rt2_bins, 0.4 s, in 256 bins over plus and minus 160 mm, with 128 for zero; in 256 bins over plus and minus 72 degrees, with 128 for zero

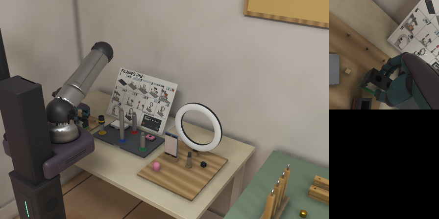R 420 315 811, 0 0 -100, 100 4 0, 32, tips 15 22 124, 23 69 126, 6 70 125, -10 40 66, -21 39 60. Base. Camera -679 -1016 1781, 72 50 -47, 58 -81 2

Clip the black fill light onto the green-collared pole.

0 128 128 128 128 128 128 217 128 131 127 128 125 128 128 126 127 128 128 128 128 128 128 128 128 128
